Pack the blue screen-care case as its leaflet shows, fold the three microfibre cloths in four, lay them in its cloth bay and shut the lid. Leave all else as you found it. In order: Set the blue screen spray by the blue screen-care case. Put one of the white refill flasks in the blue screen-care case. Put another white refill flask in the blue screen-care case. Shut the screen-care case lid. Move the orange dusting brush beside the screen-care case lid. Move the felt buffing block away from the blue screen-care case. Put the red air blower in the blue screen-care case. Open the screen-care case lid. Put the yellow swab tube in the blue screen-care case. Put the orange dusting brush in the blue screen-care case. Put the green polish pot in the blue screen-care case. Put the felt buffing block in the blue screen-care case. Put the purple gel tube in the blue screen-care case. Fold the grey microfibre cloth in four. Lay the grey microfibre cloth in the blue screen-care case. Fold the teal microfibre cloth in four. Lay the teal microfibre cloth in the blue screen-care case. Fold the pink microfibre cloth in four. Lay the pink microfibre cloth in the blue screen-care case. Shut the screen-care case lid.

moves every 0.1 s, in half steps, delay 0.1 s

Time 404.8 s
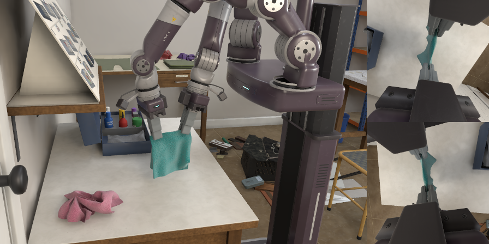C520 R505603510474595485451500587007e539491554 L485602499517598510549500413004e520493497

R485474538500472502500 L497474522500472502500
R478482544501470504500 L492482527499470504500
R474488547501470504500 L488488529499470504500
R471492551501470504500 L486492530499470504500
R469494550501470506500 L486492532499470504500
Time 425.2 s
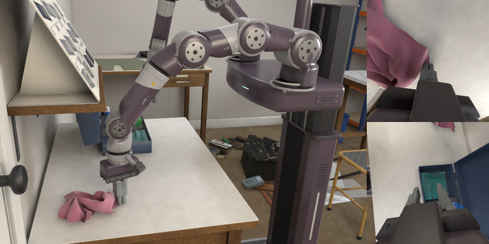C520 R470601580487581443407470478045e499488608 L461643469500600500583500556001e507535481

R506496489496500499503 L523488507497500508500
R508496487496498499500 L525482509496500512500
R508496489 L525478511496500512500
R506496489496498499500 L527474512497500510500
R506494487 L527470512499502510500
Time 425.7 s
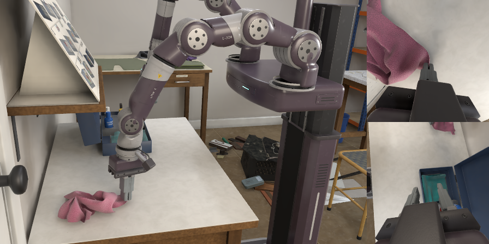C520 R471600577488580441407470478048e499488608 L465640471492600498583508556001e509526482

R506496487496500499500 L530458514499504510500
R508496489496500499503 L532446516497506508500
R508496489496498499500 L534440521497506508500
R508494489496498499500 L534440521497506508500
R506496489496500499500 L532440518497506508500
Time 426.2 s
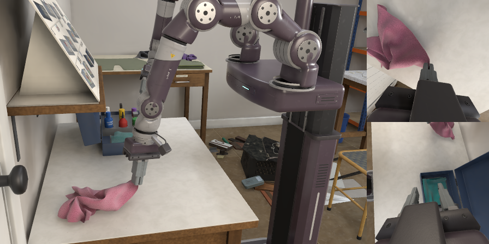C520 R473599574490578438407470478051e499488606 L474627475482598495584518552001e515506486

R506496489496500499500 L530440518499506506500
R506496487496498499500 L530438520499506506500
R506496487496498499500 L525436522497506506500
R506496489 L521430521497506506500
R508494489496500499503 L517426522499506506500
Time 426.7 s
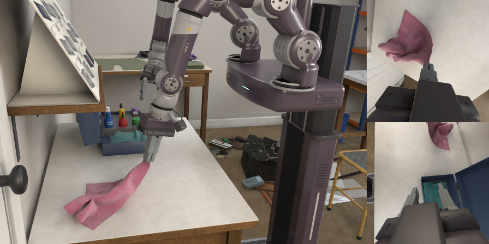C520 R473599571491576436407470478051e499488606 L480612480476597495585524547001e522493489

R508494487496498499500 L515422524499506506500
R506496487496498499500 L513422524499506504500
R506496489496498499500 L513420524499506504500
R506496489496500499500 L513420524499506504500
R508496489496500499500 L513420524499506506500
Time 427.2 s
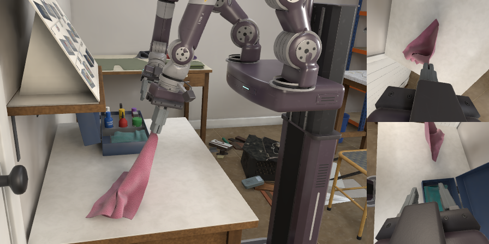C520 R475598568492574433407470478054e498489604 L484592486471595495586529543001e536477494

R508494487496498499500 L511422522501506506500
R506494487496498499503 L509422521501506504500
R506496489496500499500 L508424519501506504500
R506496489496500499500 L504428517503508506500
R506496489496498499500 L502430514505508507500
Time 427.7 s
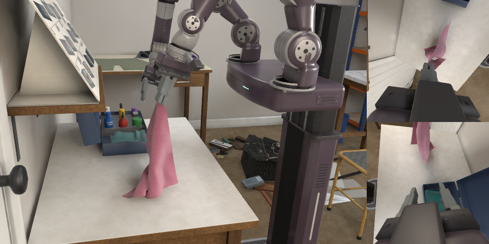C520 R476597565493571430407470478057e498489603 L487572491466594496586533538001e552465499

R506494487496498499500 L502432512505508507500
R506494487 L502434512505508507500
R506496489496498499500 L500434512505508507500
R508496489496498499503 L500436512505508507500
R508496489496500499500 L501446508
